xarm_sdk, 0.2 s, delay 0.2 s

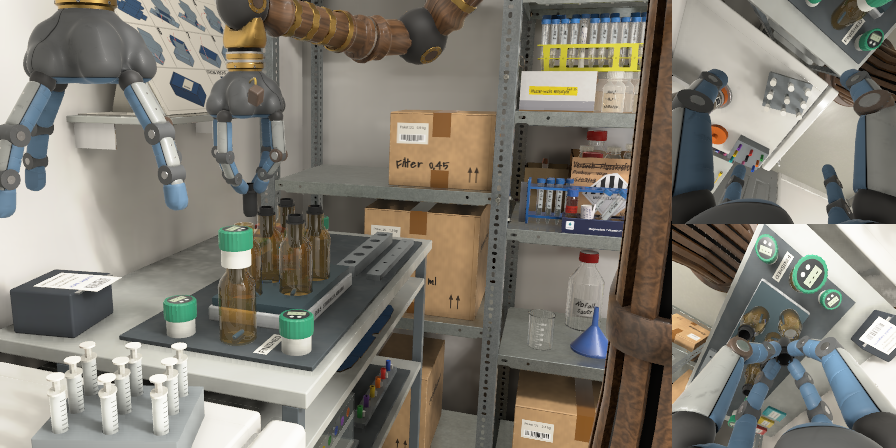R 558 80 239, -1 -1 -100, 100 0 -1, 20, tips 0 -19 179, 20 0 178, 0 21 179, -20 0 179. L 477 452 290, 0 0 -100, -1 -100 0, 195, tips 0 110 179, 110 0 179, 0 -110 179, -110 0 179. Base. Camera -71 910 398, 48 -85 -22, -87 -49 1
right.set_servo_cartesian([557.8, 79.6, 239.5, -179.4, 0.8, 89.8])
right.set_gripper_position(88)
right.move_thumb(0.0, -19.3, 178.7)
right.move_index(20.1, 0.0, 178.3)
right.move_middle(0.2, 20.5, 179.0)
right.move_ring(-19.9, -0.5, 178.8)
left.set_servo_cartesian([476.5, 452.4, 290.5, 180.0, 0.1, -0.6])
left.set_gripper_position(850)
left.move_thumb(0.0, 109.7, 178.8)
left.move_index(109.8, 0.0, 178.8)
left.move_middle(0.0, -109.8, 178.8)
left.move_ring(-109.8, 0.0, 178.8)
base.move(0.0, 0.0, 0.0)

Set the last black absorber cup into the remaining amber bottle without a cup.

right.set_servo_cartesian([561.6, 91.9, 237.0, -180.1, 0.2, 90.4])
right.set_gripper_position(25)
right.move_thumb(0.0, -14.3, 176.1)
right.move_index(13.6, 0.1, 175.0)
right.move_middle(0.3, 12.9, 175.2)
right.move_ring(-12.5, 0.5, 175.4)
left.set_servo_cartesian([476.0, 451.4, 291.2, 180.0, 0.1, -0.5])
base.move(0.1, 0.0, 0.0)
